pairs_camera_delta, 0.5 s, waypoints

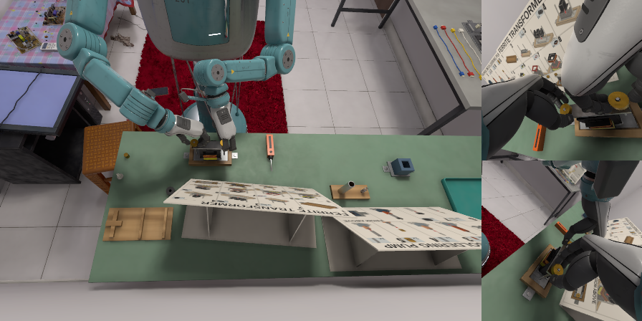R -150 -60 744, -6 42 90, 100 -2 7, 23, tips 15 28 124, 24 66 125, 7 66 125. L -54 -59 750, -6 42 91, -49 -80 34, 23, tips 15 -28 124, 24 -66 125, 6 -66 125. Base. Camera 1558, 6 -42 -90

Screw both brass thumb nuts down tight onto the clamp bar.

R: position x=+0 y=+1 z=+0 rotation rx=-0.3 ry=+2.5 rz=+5.5 grip=-22 thumb thumb_x=+3 thumb_y=+29 thumb_z=-10 index index_x=-2 index_y=-14 index_z=-4 middle middle_x=-1 middle_y=-15 middle_z=-6 | L: position x=+0 y=+0 z=+0 rotation rx=-0.3 ry=+2.6 rz=+5.5 grip=-21 thumb thumb_x=+3 thumb_y=-26 thumb_z=-9 index index_x=-2 index_y=+13 index_z=-3 middle middle_x=-1 middle_y=+14 middle_z=-4 | base forward=+0 left=+0 turn_left=+0.0
